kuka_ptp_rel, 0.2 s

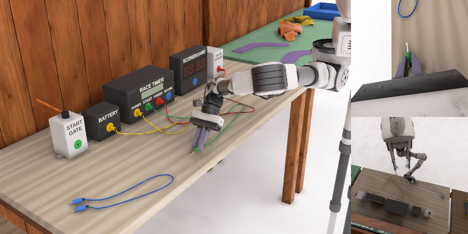R joints -62 106 111 127 119 96 -139, 668 169 34, 22 65 -73, 95 -31 1, 13. Torso joints 587. Base. Camera 400 1401 781, 24 -86 -45, -97 -25 -4

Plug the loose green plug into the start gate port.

PTP_REL {A1 -1.38, A2 2.42, A3 -3.79, A4 0.54, A5 -3.37, A6 0.72, A7 2.00}
GRIP(0.0)
